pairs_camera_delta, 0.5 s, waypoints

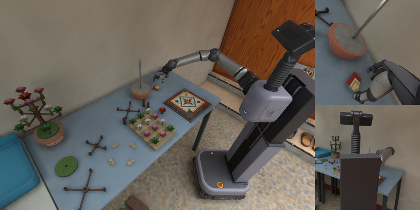R 5 -187 1317, -4 73 69, -91 -31 28, 40, tips 12 3 104, 12 76 106, 5 37 62, -8 34 55. Base. Camera 867, 5 -72 -69

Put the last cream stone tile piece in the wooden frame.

position x=-17 y=+41 z=+59 rotation rx=+0.5 ry=-1.7 rz=-1.0 grip=+1 thumb thumb_x=+0 thumb_y=-1 thumb_z=+0 index index_x=+0 index_y=+0 index_z=+0 middle middle_x=+0 middle_y=+0 middle_z=-1 ring ring_x=+0 ring_y=+0 ring_z=-1
